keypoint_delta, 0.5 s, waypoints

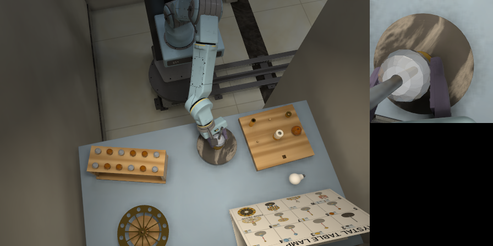R 93 1096 320, 31 81 -50, -85 0 -52, 53. Base. Camera 1947, -2 94 35, 100 2 0

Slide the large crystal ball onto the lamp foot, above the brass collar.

R500517499513499510490500493 B500500500
